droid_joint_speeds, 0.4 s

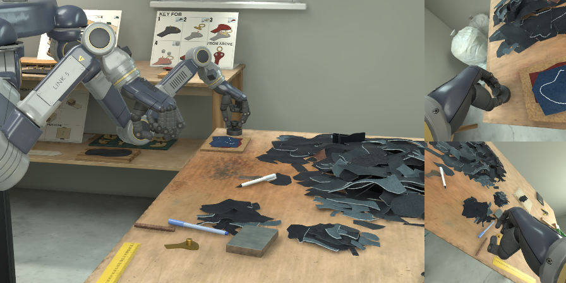R joints 60 68 -50 112 59 -101 26, 470 -274 173, 0 0 -100, 100 9 0, 10, tips 18 29 106, 18 65 108, 6 43 74, -10 40 66, -22 39 59. L joints 33 40 12 87 7 -92 -22, 497 502 38, 0 0 -100, -94 -34 0, 20, tips 15 -28 124, 24 -62 126, 6 -63 125, -10 -40 66, -21 -39 60. Torso joints 424. Base. Camera 851 -1585 532, -19 95 -25, 98 20 0

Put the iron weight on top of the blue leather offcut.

[0.00, 0.00, 0.00, 0.00, 0.00, 0.00, 0.00, 0.89, 0.000, 0.000, 0.000, 0.000, 0.000, 0.000, 0.000, 0.000, 0.000, 0.000, 0.000, 0.000, 0.000, 0.000, 0.000, 0.00, 0.00, 0.00, 0.00, 0.00, 0.00, 0.00, 0.97, 0.002, -0.020, -0.007, -0.002, 0.012, -0.004, 0.000, 0.004, -0.003, 0.000, 0.000, -0.006, -0.001, 0.000, -0.005, 0.000, 0.000, 0.000, 0.000]
